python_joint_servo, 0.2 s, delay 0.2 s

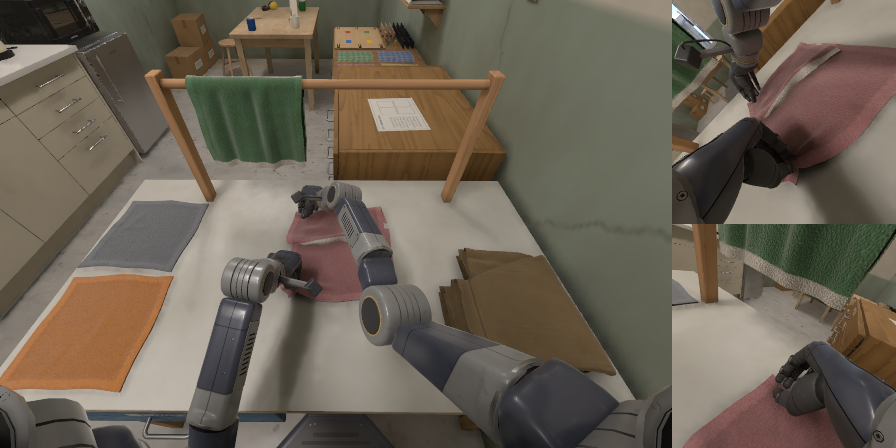R joints -27 57 23 30 7 -40 -9, 697 104 821, 5 37 -93, 95 28 17, 6, tips 16 36 124, 21 57 125, 4 56 125, -12 51 121, -27 54 109. L joints -44 5 31 112 -3 -79 0, 444 106 825, 1 0 -100, -98 21 0, 0, tips 15 -38 124, 21 -55 126, 2 -52 125, -13 -47 121, -28 -49 110. Torso joints 559. Base. Head 0 48. Camera 112 1 1418, 67 0 -74, 0 -100 0
right.servo_j([-0.471, 0.988, 0.399, 0.525, 0.129, -0.690, -0.158])
right.gripper.move(0.006)
right.move_thumb(0.016, 0.036, 0.124)
right.move_index(0.021, 0.057, 0.125)
right.move_middle(0.004, 0.056, 0.125)
right.move_ring(-0.012, 0.051, 0.121)
right.move_little(-0.027, 0.054, 0.109)
left.servo_j([-0.764, 0.090, 0.536, 1.962, -0.052, -1.387, -0.003])
left.gripper.move(0.000)
left.move_thumb(0.015, -0.038, 0.124)
left.move_index(0.021, -0.055, 0.126)
left.move_middle(0.002, -0.052, 0.125)
left.move_ring(-0.013, -0.047, 0.121)
left.move_little(-0.028, -0.049, 0.110)
torso.move(0.559)
base.move(0.000, 0.000, 0.000)
head.move(0.000, 0.838)

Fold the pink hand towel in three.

right.servo_j([-0.470, 0.988, 0.401, 0.515, 0.132, -0.685, -0.161])
right.gripper.move(0.007)
right.move_thumb(0.015, 0.035, 0.124)
right.move_ring(-0.013, 0.052, 0.122)
left.servo_j([-0.767, 0.063, 0.533, 1.985, -0.043, -1.389, 0.008])
left.move_thumb(0.021, -0.081, 0.099)
left.move_index(0.019, -0.028, 0.113)
left.move_middle(0.005, -0.040, 0.119)
left.move_little(-0.028, -0.050, 0.110)
head.move(0.001, 0.838)
